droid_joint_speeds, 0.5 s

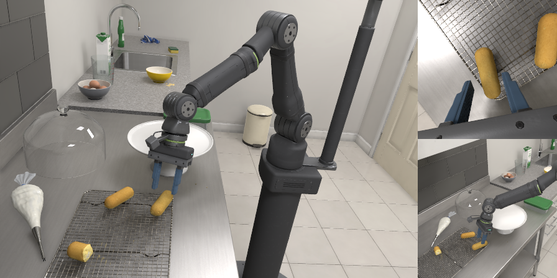R joints -38 36 78 11 51 144, 496 420 77, 11 28 -95, 93 -36 0, 47. Camera 485 1191 613, -11 -89 -44, -99 6 11

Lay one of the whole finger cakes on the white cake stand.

[-0.01, 0.10, 0.03, 0.02, -0.13, -0.02, 0.57]
